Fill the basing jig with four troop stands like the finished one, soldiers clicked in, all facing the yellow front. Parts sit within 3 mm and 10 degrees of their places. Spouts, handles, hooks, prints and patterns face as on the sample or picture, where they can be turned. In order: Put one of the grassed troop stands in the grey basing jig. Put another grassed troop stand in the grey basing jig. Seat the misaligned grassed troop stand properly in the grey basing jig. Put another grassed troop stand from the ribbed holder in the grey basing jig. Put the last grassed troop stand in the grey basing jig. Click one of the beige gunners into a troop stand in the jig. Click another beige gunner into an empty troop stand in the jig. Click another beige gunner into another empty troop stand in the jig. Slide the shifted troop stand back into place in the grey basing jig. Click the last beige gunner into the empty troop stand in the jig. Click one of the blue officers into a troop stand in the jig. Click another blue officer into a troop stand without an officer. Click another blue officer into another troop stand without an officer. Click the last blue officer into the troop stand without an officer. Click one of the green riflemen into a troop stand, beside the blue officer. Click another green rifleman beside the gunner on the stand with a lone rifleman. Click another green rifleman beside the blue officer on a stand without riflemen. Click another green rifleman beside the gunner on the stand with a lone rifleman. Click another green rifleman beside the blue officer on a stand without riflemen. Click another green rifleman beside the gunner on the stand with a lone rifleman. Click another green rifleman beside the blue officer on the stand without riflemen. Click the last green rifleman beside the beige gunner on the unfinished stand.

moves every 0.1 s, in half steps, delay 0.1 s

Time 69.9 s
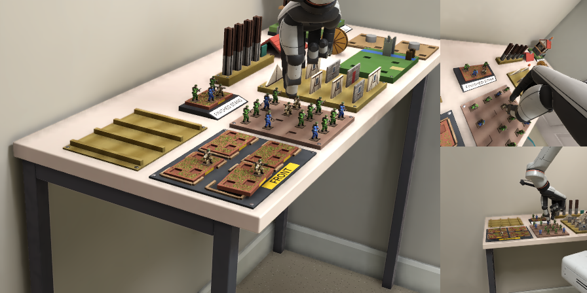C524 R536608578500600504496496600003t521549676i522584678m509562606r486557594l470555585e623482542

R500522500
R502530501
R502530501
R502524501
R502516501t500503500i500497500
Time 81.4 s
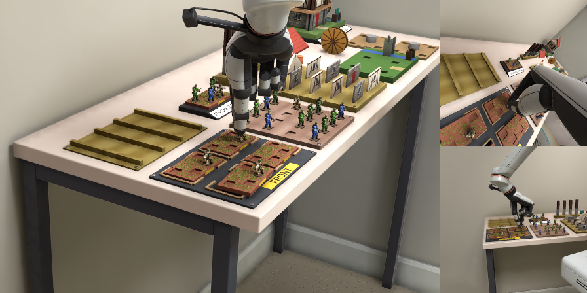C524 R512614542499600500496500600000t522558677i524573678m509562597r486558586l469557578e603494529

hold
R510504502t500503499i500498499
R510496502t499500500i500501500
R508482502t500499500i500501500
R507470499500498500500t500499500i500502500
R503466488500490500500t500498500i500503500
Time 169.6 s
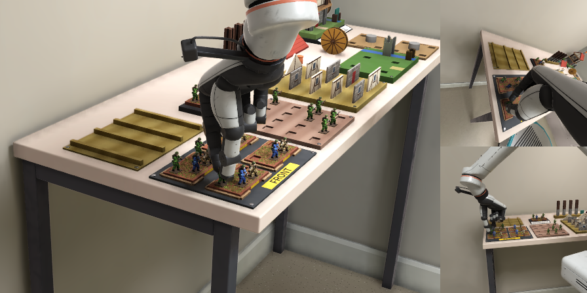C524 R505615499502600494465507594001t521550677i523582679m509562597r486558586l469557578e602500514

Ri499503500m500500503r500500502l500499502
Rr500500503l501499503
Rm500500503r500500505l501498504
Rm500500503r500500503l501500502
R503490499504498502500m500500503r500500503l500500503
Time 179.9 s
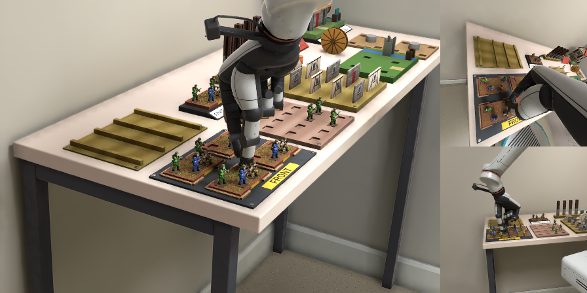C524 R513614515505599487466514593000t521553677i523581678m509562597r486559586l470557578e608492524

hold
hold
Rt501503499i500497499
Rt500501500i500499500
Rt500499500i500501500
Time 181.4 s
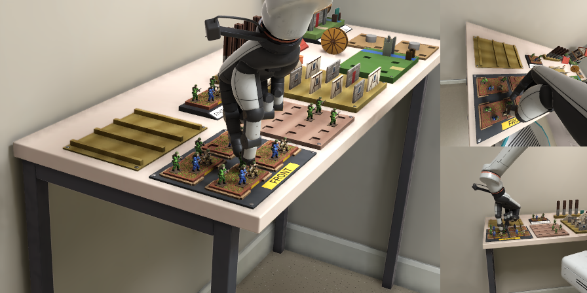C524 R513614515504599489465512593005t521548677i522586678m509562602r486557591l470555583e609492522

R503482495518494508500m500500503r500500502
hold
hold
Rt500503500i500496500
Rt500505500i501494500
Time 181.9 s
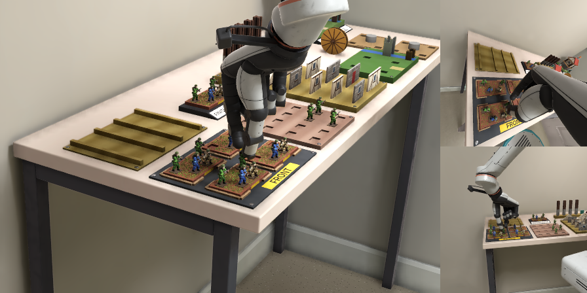C524 R513612514500600500462500592004t521548677i522585678m509562605r486557594l470556584e610492520

Rt500505500i501494500
R504498502t500505500i501494500
Rt500505500i501494500
Rt500505500i501494500
R502498501t500501499i500497499
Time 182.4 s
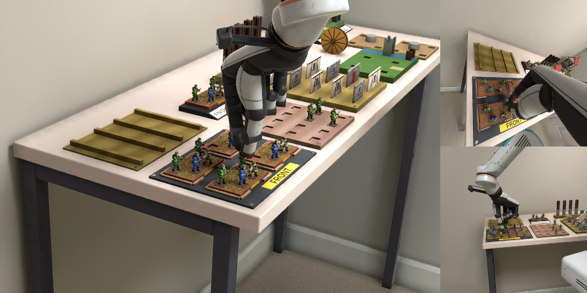C524 R513612514500600500462500592000t521555677i523577679m509562605r486557594l470556584e610491521

Rt500504498i500495498m500500498r500500497l501500498
Ri500496498m500500495r500500496l501501496
R502500501t501507499i501495499r500500496
Rt501506499m500500495r500501496l500501497
R502502501
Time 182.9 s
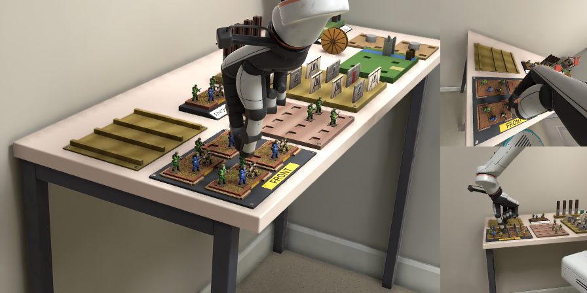C524 R513612514500600500462500592000t521556677i523575679m509562600r486557589l470557580e610491520

R504504502
R504508502
R505512503m500500499r500501498l501500499
R505512503
R505512503
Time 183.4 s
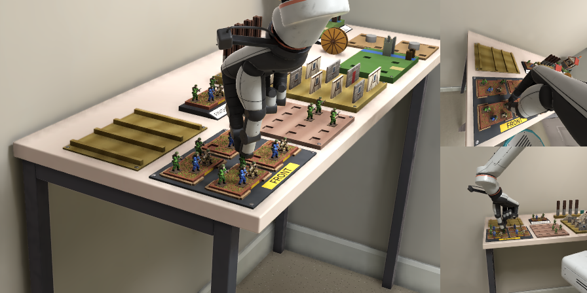C524 R513612514499600499462500592000t521556677i524575679m509562597r486559587l470557579e610491520

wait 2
R505504503t500502499i500498499
R505496504t500501500i500499500
R507484508t500499500i500501500
R510470516t500498500i500501500
R522470539t500497500i499509501m500500501r500500501l500500501
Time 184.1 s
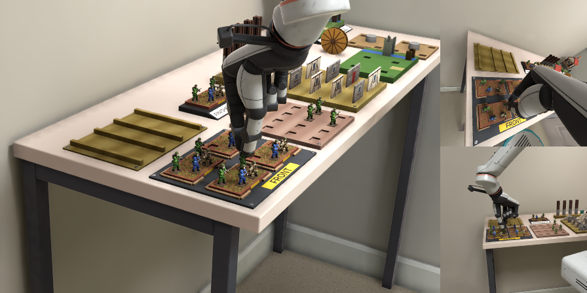C524 R514609516500600500462500592000t521554677i524573678m509562597r486559586l470557578e612490522

R535480562t500493500i498512500m500500504r500500503l500499502
R546490583t500495500m500500506
R551496594498500499500m500500506r499500503l500500502
R554498598r499500503l500500502
R554498598i500501500l500500502
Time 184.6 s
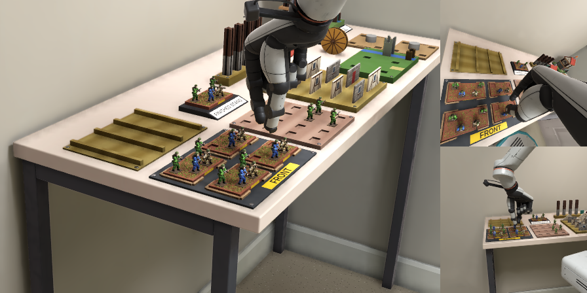C524 R524607535500600498462502592004t521548677i522584678m509562604r486559590l469556581e624482532

R556498598500502500500m499500501r500500503l500500502
R554498598r500499502l501500502
R553498599501500498500
R552498597501500498500r500499501l501499501
R545502580
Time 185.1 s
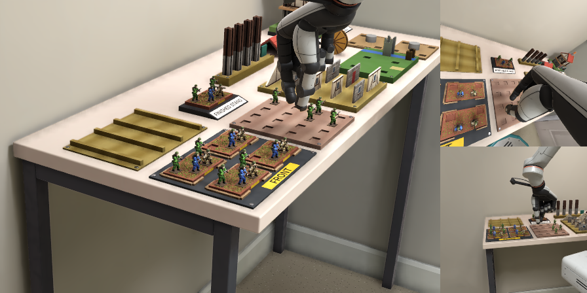C524 R541606565501600496462504592004t521548677i522584678m508562605r486558593l470556584e638477541

R535506562501502498500
R522506539
R510502518
hold
R500500500502500501500
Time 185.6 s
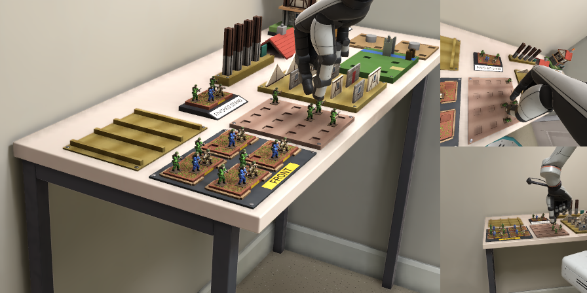C524 R546608574502600496462504593004t521548677i522584678m508562605r486557594l470555584e642477542

hold
hold
hold
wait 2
R500500500
hold
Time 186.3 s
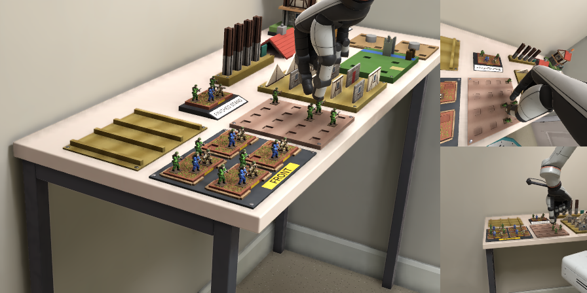C524 R546608574501600497462503593004t521548677i522584678m508562605r486557594l470555584e641477542

hold
hold
R500506500
R498514499
R500524500
R502530501
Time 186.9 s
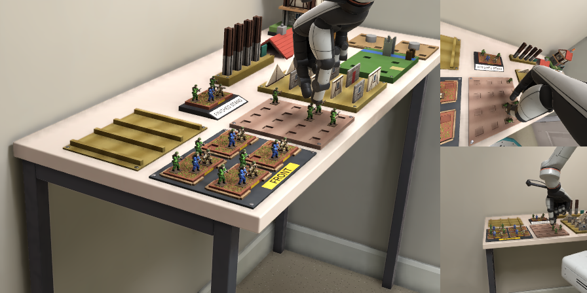C524 R545611573501600497462504593004t521548677i522584678m508562605r486557594l470555584e638477542

R502526501
R502518501t500504500i500497500
R502508501t500506500i500495500
R502504501t500506500
Rt500506500i501494500
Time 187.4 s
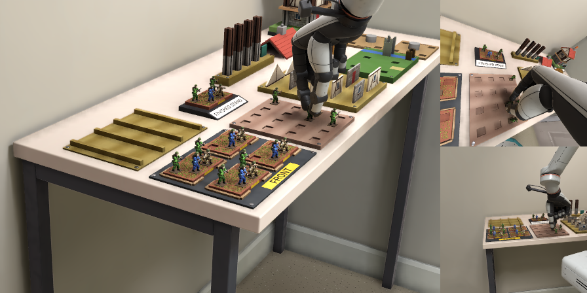C524 R545616574501600497462503593000t521552677i522581679m508562605r486557594l470555584e635478542

Rt500504499i501496499m500500499r500500499l500500499
Rt500504498m501500496r500500496l500501497
Rm501500495l501501496
R500498500i500496498m500500495r500500496l501501496
R500482500m500500496r500501497
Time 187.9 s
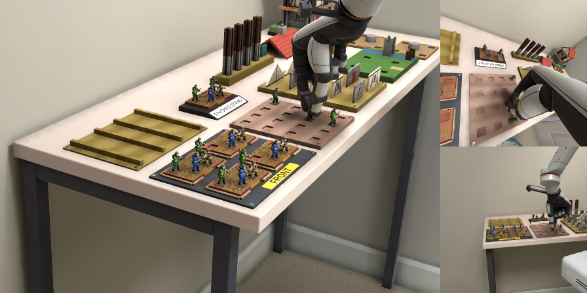C524 R545616574501600497462504593000t521553677i523581678m509562600r486557589l470556580e635478542

R498462499
R493446492
R483442484t501504499m500500499r500501498l500500499
R461460465
R437482445
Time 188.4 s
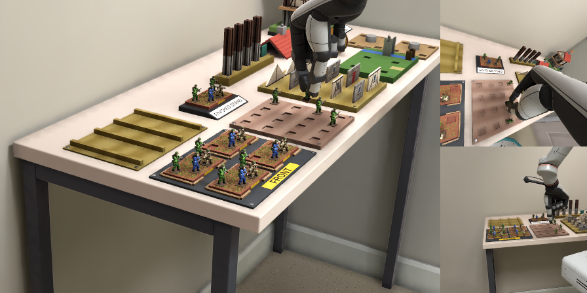C524 R539603568501600497462503593000t521552677i523580678m509563598r486559586l469557578e640477541

R422498431501502498500
R417500427
R419502428497502501500
R419500428497502501500
R419500428499502502500
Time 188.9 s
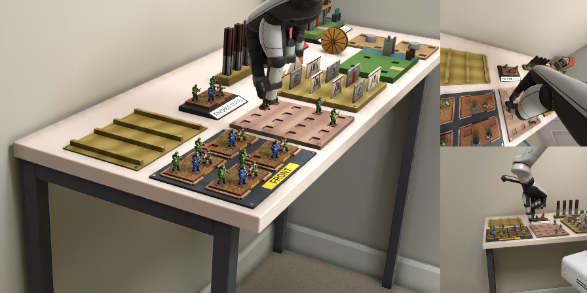C524 R518604549502600497465503593000t521552677i523580678m509563598r486559586l469557578e620483535

R422500431499502502500
R433498441
R447498453
R471498476
R489498491
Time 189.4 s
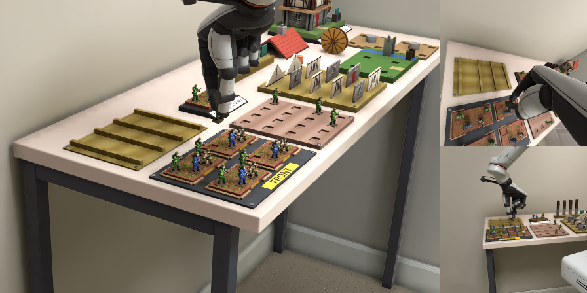C524 R501604534502600497466503594000t522552677i523580678m509563598r486559586l469557578e606492529

hold
hold
hold
hold
hold
R503498503
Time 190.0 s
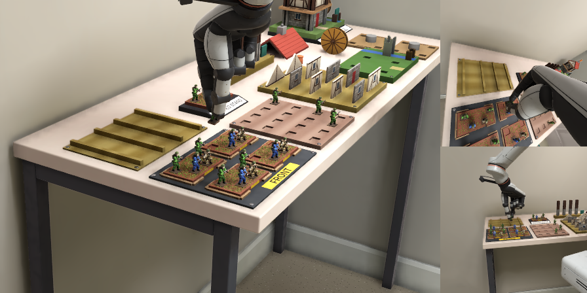C524 R501604534501600497465503594000t522552677i523580678m509563598r486559586l469557578e606492529

hold
hold
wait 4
R502514501496502498500
R501530503493502497500
R501538503
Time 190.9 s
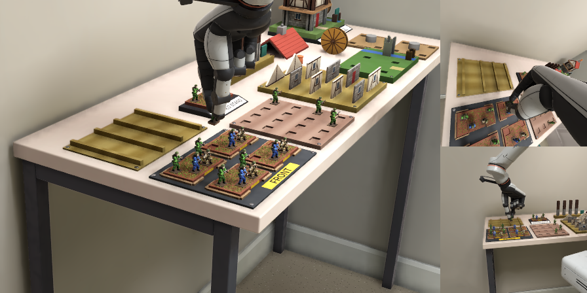C524 R501606535502600495466505594000t521552677i523580678m509563598r486559586l469557578e605493529

R504532502
R504522500
R504516502
R501510503
R501506503
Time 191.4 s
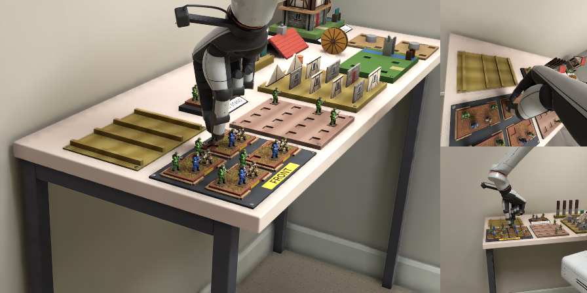C524 R501614535503600494466507594000t521552677i523580678m509563598r486559586l469557578e602495529

R502502501
hold
hold
hold
Rt500502500i500499500
Rt500499500i500499500
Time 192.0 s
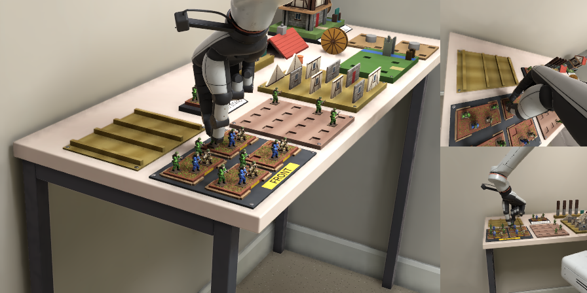C524 R501615535503600494466507594000t521552677i523581678m509563598r486559586l469557578e602495529

Ri500501500
Rt500498500i500502500
Rt500498500
Rt500497500i499503500
Rm500500503r500499502l500500502
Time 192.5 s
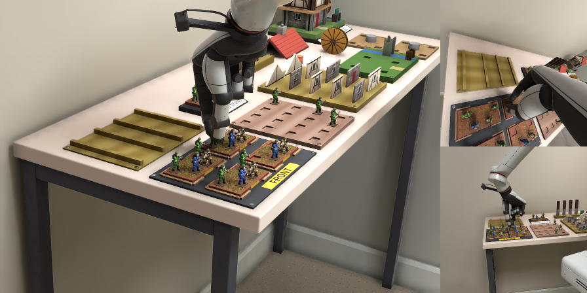C524 R501614535503600494466507594003t521549677i523582678m509563598r486559586l469557578e602495529

Rm500499505r500500503
Rm500499505r500500503l500500502
Ri500501500m500500503r500500503l501500502
R502492501503496503500m500500503r500500503l501500502
R503482499511494505500r500500503l501500502
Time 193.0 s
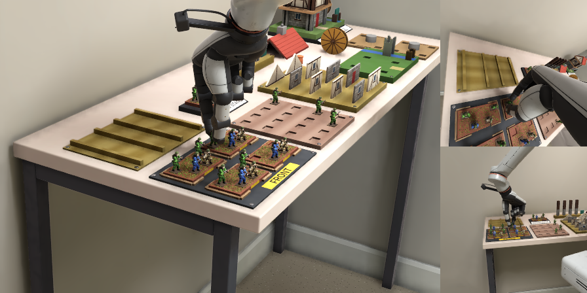C524 R501614535502600495465506594005t521548677i522585678m509562604r486558591l470556582e602495529

R503480499511494505500t500506500i500495500r500499503l501499503
R502488501
R502498505t500506500i501495500
Rt500506500i501494500
R504500502t500506500
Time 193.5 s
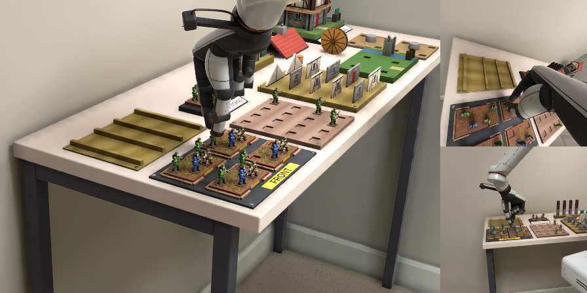C524 R501612535500600500463500593000t521555677i523579679m509562605r486557594l470555585e604494528

R504500502t500503500
R504504502t501504498i501496498m500500499r500500499l500500499
R504510502m500500496r500500496l500501497
R504512502m500499495l500500496
Rt500505498i500497499m500500495r500500496l501500496
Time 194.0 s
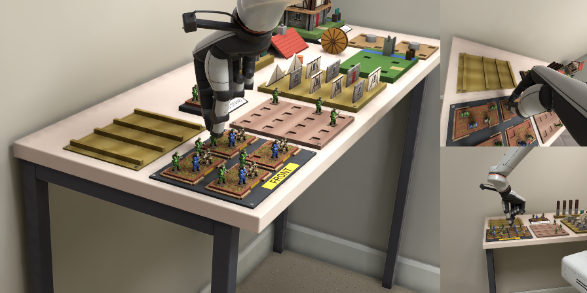C524 R501613535500600500463500593000t522555677i524577678m509562602r486557591l470556582e603494528

Rm500500496r500501497l500501497
hold
Rr499501498
R504502502t500503499i500498499r500500499
R503498503t500500501i500499500m500500501r500499501l500499501
R505490504t500499500i500501500
R506474505t500499500i500502500
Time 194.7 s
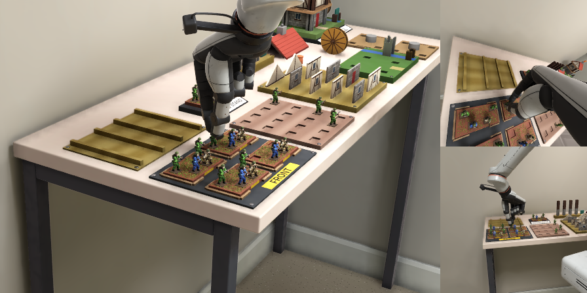C524 R501612535500600500463500593000t521553678i523578678m509562598r486557588l469556579e604494528

R521466512t500498499i500503500l501500500
R541470525t500495500i499506500m500500502r500500502l501500501
R561480539m500500503r500500503l501500502
R580490550498500499500t500497500m500500503l500500502
R591496555m499500503r500500503l500500503
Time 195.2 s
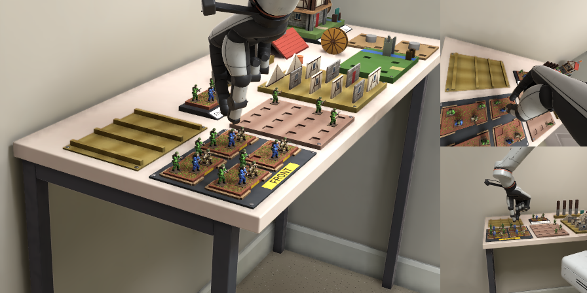C524 R514606543500600499462501593003t521548677i522584678m509562602r486557591l470556581e616486532

R594498559m499500503
R595498557499500497500m500500503r499500502l501500502
R594496559m500500502
R592496558499500497500r500500501
R594498559l500500501
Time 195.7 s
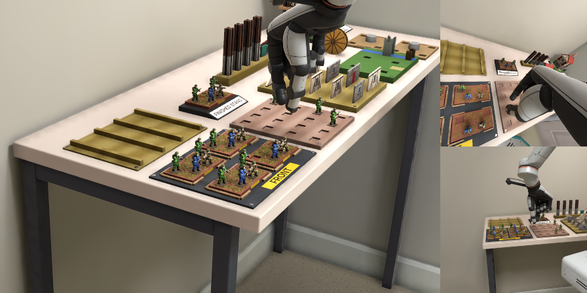C524 R539606558500600497462503592004t521548677i522584678m509562605r486557594l470556584e637477539

R586502553
R571504541499500497500
R547506528
R524506515
R506502505
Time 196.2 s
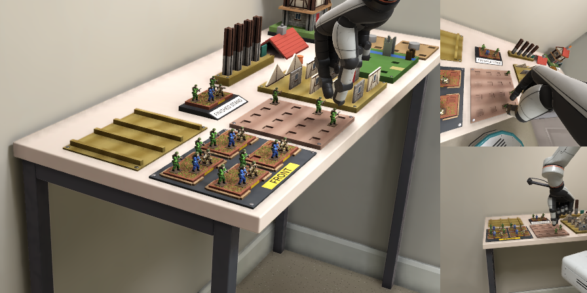C524 R556607568501600496462504592004t521548677i522584678m509562605r486557594l470556585e651475541

hold
hold
R500500500
hold
hold
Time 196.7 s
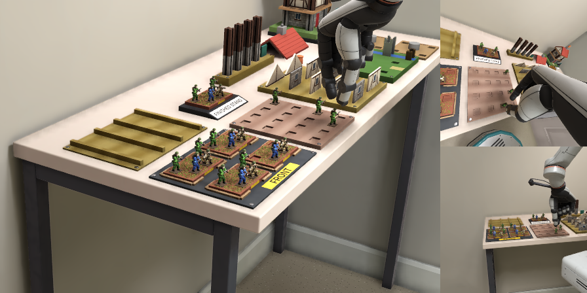C524 R556608568502600497462504592004t521548677i522584678m509562605r486557594l470556585e651475541

hold
R500500500
hold
R500500500
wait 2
R500506500
R498516499
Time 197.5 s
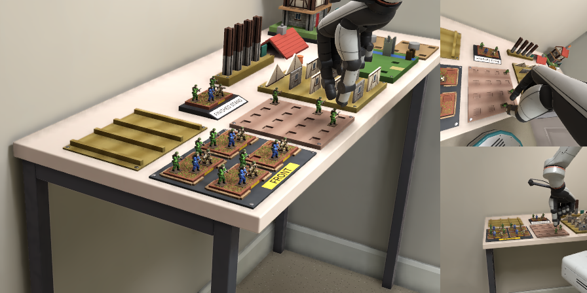C524 R556609568502600497462504592004t521548677i522584678m509562605r486557594l470556585e650475541

R500524500
R502528501
R502526501
R500518500t500503500i500498500
R500510500t500506500i500495500
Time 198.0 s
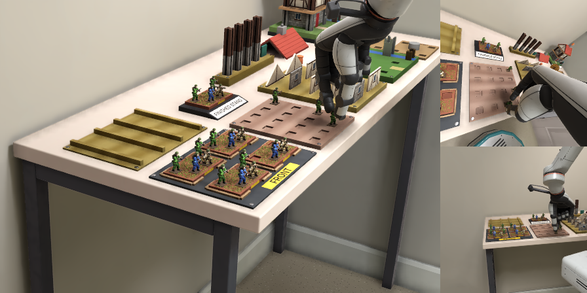C524 R555615568502600497462504592003t521549677i522584678m509562605r486557594l470556585e644476541

hold
R502500501t500505500i501495500
Rt500503499i500497499r500500499l500500499
Rt501504498i501496498m500500496r500501497l501500497
Rr500500496l501500496
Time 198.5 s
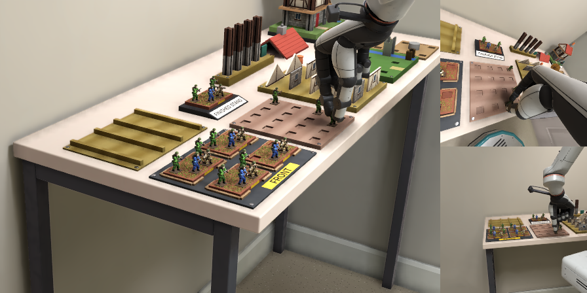C524 R555616568502600497462504592000t521552677i523581678m509562605r486557593l470556584e643476541

R502498501m500500495r500500496
R500486500m500500496r500500496l500501497
R500470500
R495450497m500500497r499501497l500501498
R485440495
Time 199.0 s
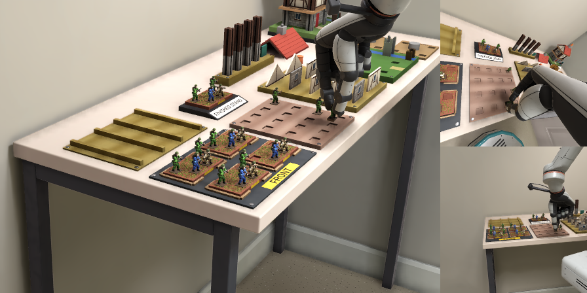C524 R555608567501600497462503592000t522552676i523580678m509562598r486557587l470557579e648476541

R465458486500502500500
R440480477
R420494468500502500500
R411498464500502500500
R406500461500502500500
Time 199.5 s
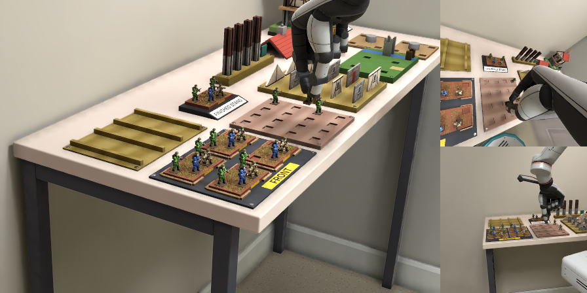C524 R535604560502600497464503593000t522552676i523580678m509562597r486558586l469557578e637478540

R408500465
R407500464499502502500
R413500464
R429500472499502502500
R446498479
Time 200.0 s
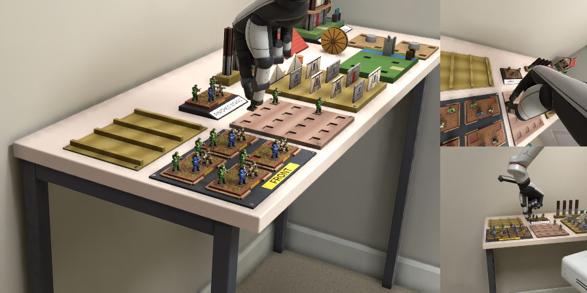C524 R512604551502600497466503594000t522552676i523580678m509562597r486558586l469557578e616485535

R470498488
R491498496
R500498500
hold
hold
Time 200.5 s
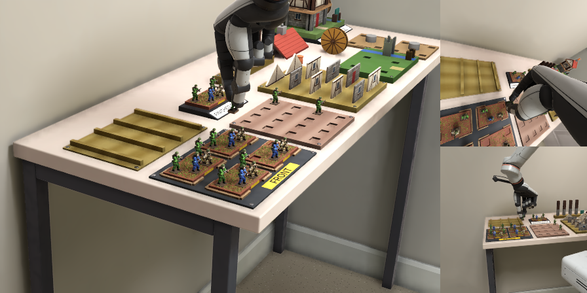C524 R509604549501600497466503594000t522552676i523580678m509562597r486558586l469557578e613487535

hold
hold
hold
R505496503
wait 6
R499516506488502497500
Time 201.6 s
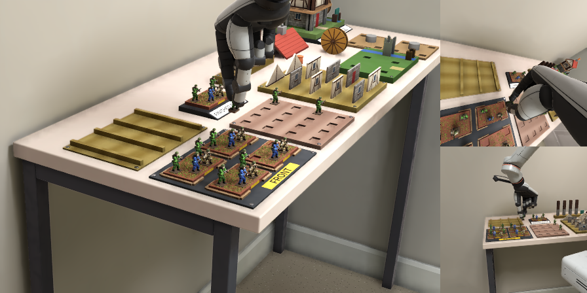C524 R509604549501600497466503594000t522552676i523580678m509562597r486558586l469557578e613487535

R498532510479502493500
R497536507485500495500
R500530504
R504524502
R504516502
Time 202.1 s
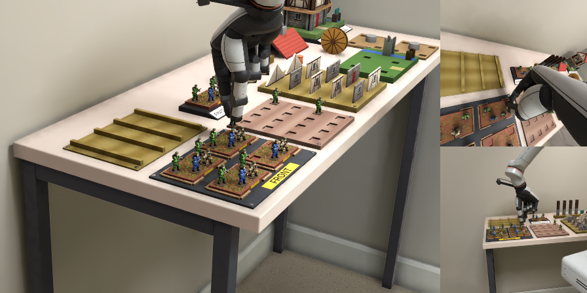C524 R509613550505599487467514593000t522552676i523580678m509562597r486558586l469557578e609489537

R502512501
R502506501
R502502501
hold
hold
